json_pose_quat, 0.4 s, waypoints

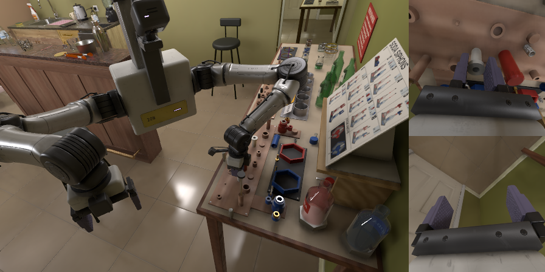R 567 -253 335, 0 0 -100, 0 100 0, 94. L 413 166 61, 0 1 -100, -64 77 0, 29. Base. Camera 910 -150 751, -71 28 -65, 44 89 -10
{"right": {"position": [0.567, -0.253, 0.335], "rotation": [0.000, 0.000, 1.000, 0.000], "gripper": 0.094}, "left": {"position": [0.413, 0.166, 0.061], "rotation": [0.002, -0.339, 0.941, 0.002], "gripper": 0.029}, "base": [0.000, 0.000, 0.000]}

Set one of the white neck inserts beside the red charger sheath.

{"left": {"rotation": [0.004, -0.339, 0.941, 0.003], "gripper": 0.042}}
